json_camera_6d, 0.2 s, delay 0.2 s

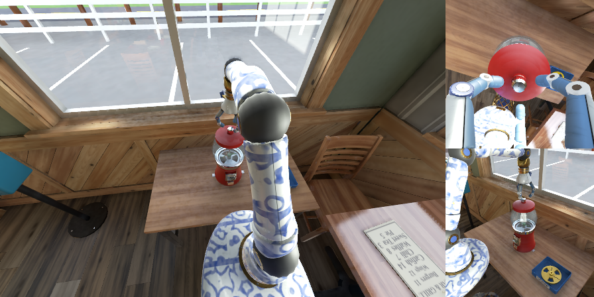R 39 -108 706, -1 66 75, 100 3 -1, 61, tips 0 -38 141, 34 18 142, -33 21 142. Base. Head -7 49. Camera 884, 0 -66 -75
{"arm": {"position": [0.039, -0.108, 0.706], "rotation": [0.032, -0.751, 0.660, 0.999, 0.030, -0.014], "gripper": 0.061, "thumb": [0.000, -0.038, 0.141], "index": [0.034, 0.018, 0.142], "middle": [-0.033, 0.021, 0.142]}, "base": [0.000, 0.000, 0.000], "head": [-0.121, 0.849]}

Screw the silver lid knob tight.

{"arm": {"position": [0.046, -0.107, 0.645], "rotation": [0.032, -0.749, 0.662, 0.999, 0.031, -0.014], "gripper": 0.079, "thumb": [0.000, -0.046, 0.146], "index": [0.042, 0.024, 0.147], "middle": [-0.042, 0.024, 0.147]}, "base": [0.000, 0.000, 0.000], "head": [-0.122, 0.849]}
